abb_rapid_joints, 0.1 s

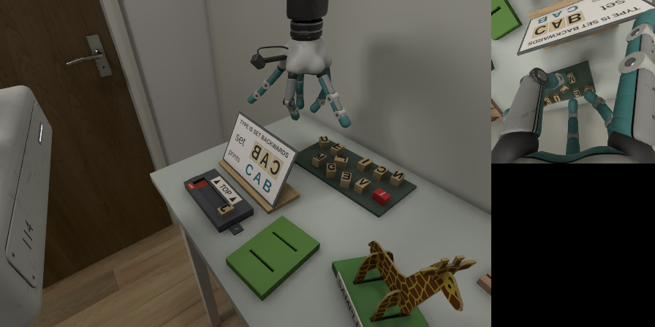R joints -21 45 87 -1 48 -5, 622 211 171, -1 -2 -100, 89 45 -2, 40, tips 0 -28 146, 110 -36 132, 16 23 147, -16 22 147, -111 -36 131. Torso joints 832. Base. Camera 267 -270 482, 31 73 -61, 89 -45 -7
MoveAbsJ [-20.8,45.4,87.2,-0.9,48.4,-5.4], vmax, fine, tool0;
g_MoveTo 39.5;
Set_thumb [0.0,-27.7,146.4];
Set_index [110.3,-35.8,131.5];
Set_middle [16.1,22.8,146.8];
Set_ring [-16.4,22.3,146.7];
Set_little [-111.1,-35.9,130.9];
Set_torso [831.9];
Set_base [0.0,0.0,0.0];

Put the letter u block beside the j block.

MoveAbsJ [-20.3,55.5,72.1,-0.3,52.7,-16.3], vmax, fine, tool0;
g_MoveTo 39.3;
Set_thumb [0.0,-27.5,146.2];
Set_index [113.5,-36.8,128.2];
Set_middle [16.3,23.1,146.9];
Set_ring [-16.5,22.2,146.8];
Set_little [-113.5,-36.8,128.2];
Set_base [0.1,0.0,0.0];
